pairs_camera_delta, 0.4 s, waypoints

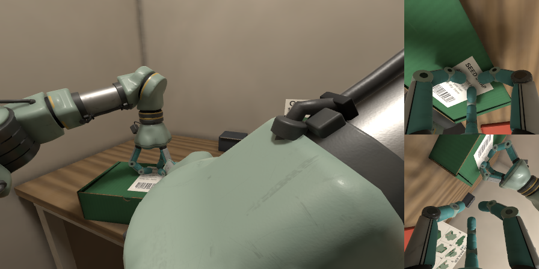R -10 80 321, -9 10 99, -4 -99 10, 29, tips 0 -23 146, 19 11 146, -19 11 146. L -129 110 487, 1 95 30, 17 -30 94, 23, tips 0 20 128, 17 -9 128, -17 -10 129. Base. Head 7 17. Camera 1125, 0 -95 -30

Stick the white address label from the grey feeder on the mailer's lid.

R: position x=-1 y=+0 z=+2 rotation rx=-0.1 ry=+0.0 rz=+0.0 thumb thumb_x=+0 thumb_y=+0 thumb_z=+0 index index_x=-1 index_y=+0 index_z=+0 middle middle_x=+0 middle_y=+0 middle_z=+0 | L: position x=-6 y=+4 z=-41 rotation rx=-0.6 ry=-1.1 rz=+0.2 grip=+11 thumb thumb_x=+0 thumb_y=+4 thumb_z=+4 index index_x=+4 index_y=-3 index_z=+3 middle middle_x=-5 middle_y=-3 middle_z=+4 | base forward=+0 left=+0 turn_left=+0.0
